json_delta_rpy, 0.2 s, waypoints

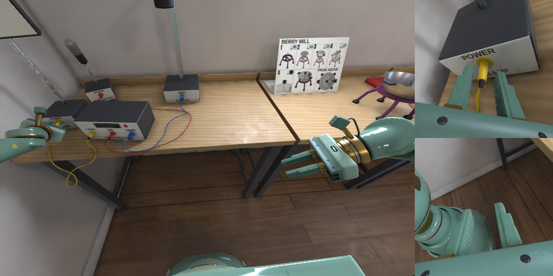R 334 -250 134, 7 81 -59, 97 -18 -14, 29. L 673 618 57, 83 38 -41, 4 -77 -64, 28. Base. Head -5 48. Camera 158 -7 478, 67 -6 -74, -9 -100 0

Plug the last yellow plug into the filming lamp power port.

{"right": {"position": {"x": -0.8, "y": 0.0, "z": 0.6}, "rotation": {"roll": -0.2, "pitch": 0.2, "yaw": 0.1}}, "left": {"position": {"x": -52.5, "y": -25.4, "z": 40.0}, "rotation": {"roll": -0.1, "pitch": 0.1, "yaw": 0.2}, "grip": 0.45}, "base": {"forward": -0.1, "left": 0.0, "turn_left": 0.0}}
